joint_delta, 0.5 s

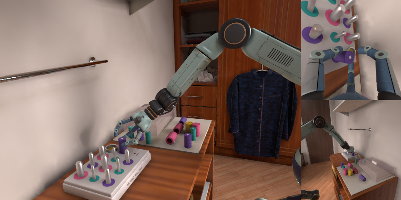R joints -8 40 89 115 24 -77, 687 197 109, 66 48 -58, 75 -52 42, 44, tips 0 -31 146, 24 14 145, -27 16 146. Torso joints 149. Base. Camera 223 850 486, 42 -87 -27, -91 -42 -7

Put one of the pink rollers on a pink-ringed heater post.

R502471509457494546503t500499500i502502501m499501500
